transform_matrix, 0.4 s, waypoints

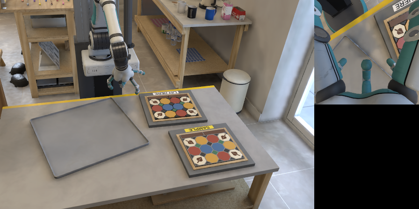R 446 75 144, -30 17 -94, 95 14 -28, 123, tips 0 -119 127, 111 -36 130, 41 56 146, 12 -17 93, -66 -22 147. Base. Camera 1738 -170 969, -78 25 -58, 27 96 6
matrix: -0.084 0.950 -0.301 0.446 0.976 0.140 0.168 0.075 0.201 -0.280 -0.939 0.144; gripper: 0.123; thumb: 0.000 -0.119 0.127; index: 0.111 -0.036 0.130; middle: 0.041 0.056 0.146; ring: 0.012 -0.017 0.093; little: -0.066 -0.022 0.147
base: 0.000 0.000 0.000

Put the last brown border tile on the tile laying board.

done
